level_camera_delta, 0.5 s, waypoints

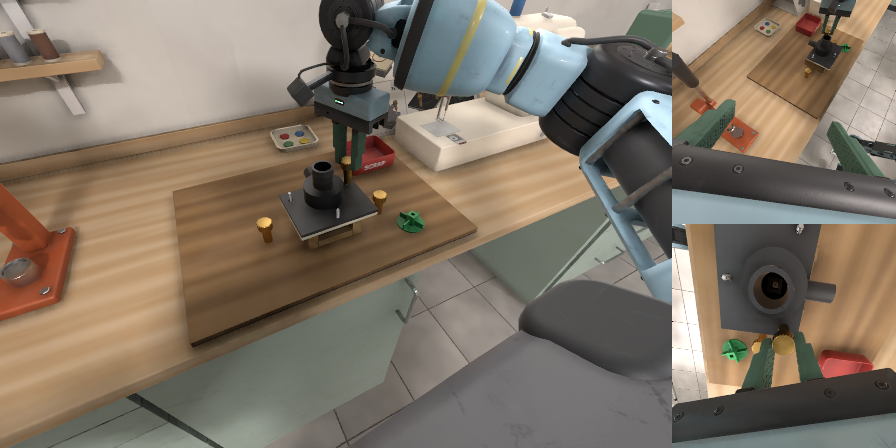R 22 275 441, 0 100 0, -74 0 67, 25. L -386 30 126, 39 67 63, 76 16 -63, 110. Base. Head -29 45. Camera 1305, 0 70 71, 100 0 0

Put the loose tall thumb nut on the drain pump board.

R498500500500371500496 L499500500 B500500500
